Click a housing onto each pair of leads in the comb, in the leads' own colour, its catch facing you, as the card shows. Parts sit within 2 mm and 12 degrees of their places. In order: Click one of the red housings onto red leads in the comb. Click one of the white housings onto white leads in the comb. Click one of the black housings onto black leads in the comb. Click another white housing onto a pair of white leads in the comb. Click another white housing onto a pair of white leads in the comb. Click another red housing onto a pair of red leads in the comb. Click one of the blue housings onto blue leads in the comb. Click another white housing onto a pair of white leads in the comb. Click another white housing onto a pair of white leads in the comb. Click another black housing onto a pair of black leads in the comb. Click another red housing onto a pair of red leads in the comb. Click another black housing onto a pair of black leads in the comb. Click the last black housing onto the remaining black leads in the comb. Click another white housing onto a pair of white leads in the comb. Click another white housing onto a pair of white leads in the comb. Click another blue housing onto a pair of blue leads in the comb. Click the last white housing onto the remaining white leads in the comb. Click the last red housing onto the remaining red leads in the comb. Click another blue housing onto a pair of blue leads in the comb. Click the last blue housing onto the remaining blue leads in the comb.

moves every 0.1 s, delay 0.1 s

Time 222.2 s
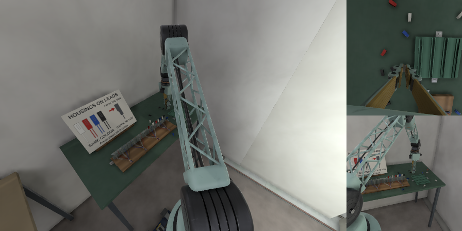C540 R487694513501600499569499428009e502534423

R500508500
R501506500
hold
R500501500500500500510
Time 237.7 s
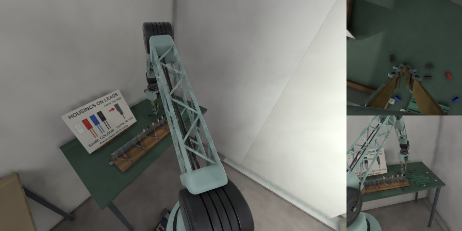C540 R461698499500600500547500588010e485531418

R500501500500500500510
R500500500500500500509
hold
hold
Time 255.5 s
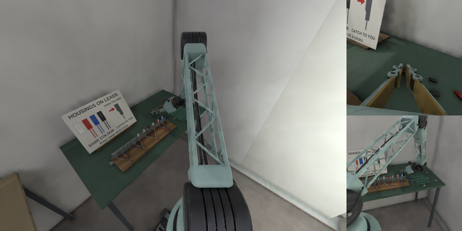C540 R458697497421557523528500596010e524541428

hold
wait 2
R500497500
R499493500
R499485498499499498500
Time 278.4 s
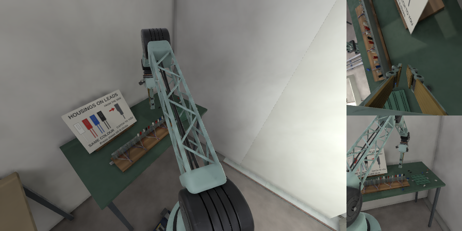C540 R457675493504595468459531586019e483539421

R516517546507476516500
R515518543507476514500
R513519537507479513500
R510520530506482510500
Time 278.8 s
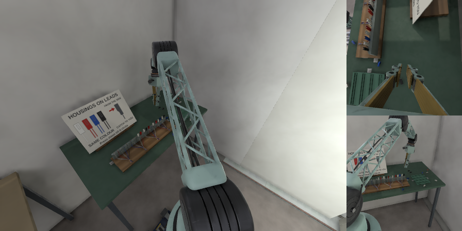C540 R463681511494596473427515567019e492553428

R508520522505486508500
R504518514504490506500
R502514507503495504500
R501509503502498502500
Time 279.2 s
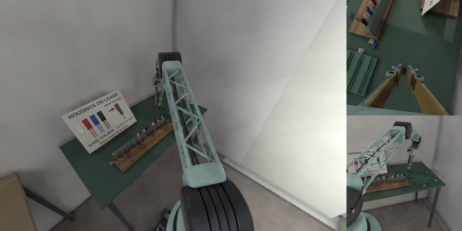C540 R466688521488596475413502550019e497565433

hold
hold
R500500500501500500500
hold
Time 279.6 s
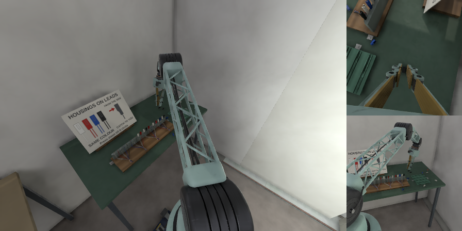C540 R467690522487596477412500548019e497566433

hold
R500506500
R500512500
R500515500
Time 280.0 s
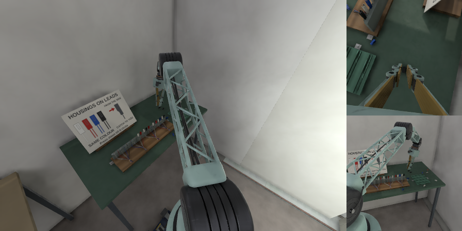C540 R467691522487596477412500548019e497566433

R500512501
R500508501
R500506500
R500503499
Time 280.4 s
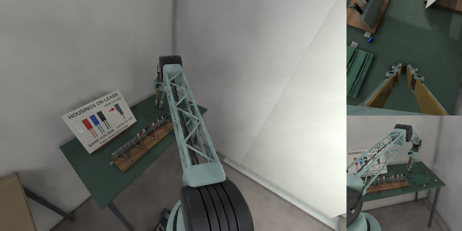C540 R467696522487596477412500548019e497569434

R500501500501500499481
R500501500
hold
hold
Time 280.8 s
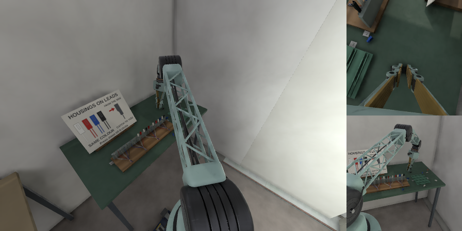C540 R467697522488597478412500548013e497569434

hold
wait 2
R500497500
R499493500
R496483496500506500500
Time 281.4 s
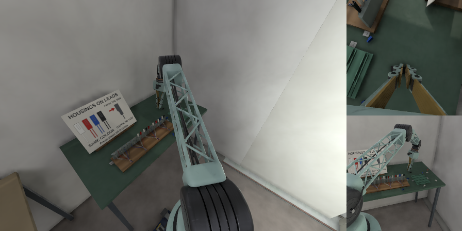C540 R467697521488597478412500548010e497568434

R491477491500512500500
R483476481500518500500
R476485474500521501500
R473497471499522500500
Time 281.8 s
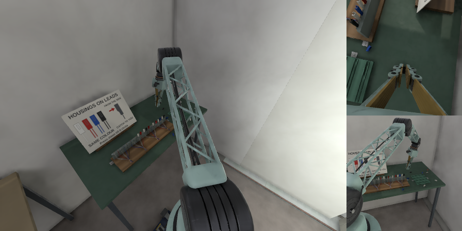C540 R463689518485597480421500561010e496556430

R475506474499521500500
R482515481499517500500
R490518489499513501500
R496515496499507501500
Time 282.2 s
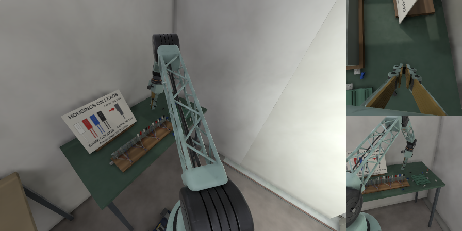C540 R453691507480597486442500581010e492542425

R498512499
R500508500
R500506500
hold
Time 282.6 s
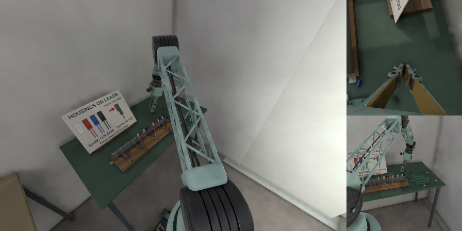C540 R452696506478597486447501585010e492545425

R500501500501500500510
R500500500500500500509
R500500500500500500500
hold
